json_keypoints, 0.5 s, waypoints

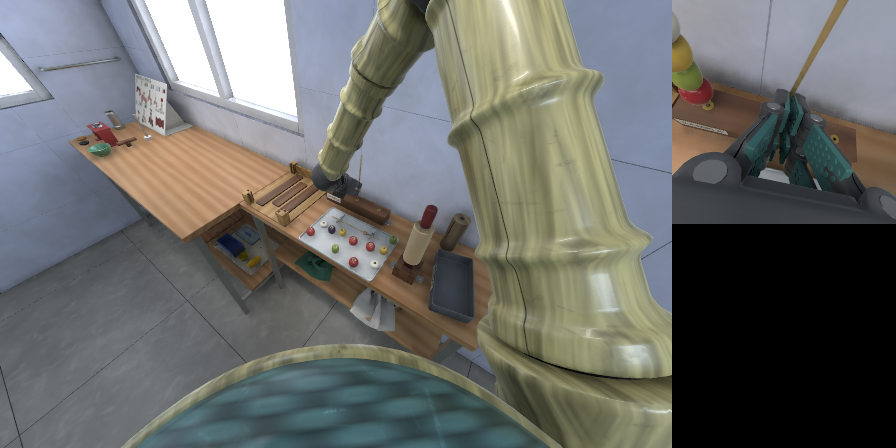R 814 -152 121, 57 -51 -64, -66 -75 0, 3. Head -6 46. Camera 131 -8 641, 69 -7 -72, -10 -99 0
{"arm": {"points": [745.7, -91.5, 198.5, 821.8, -143.8, 121.1, 806.5, -161.1, 121.2]}, "head": [-0.100, 0.800]}

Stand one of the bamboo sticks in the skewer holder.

{"arm": {"points": [745.3, -91.1, 190.7, 820.4, -145.1, 113.5, 806.8, -160.3, 113.6]}}
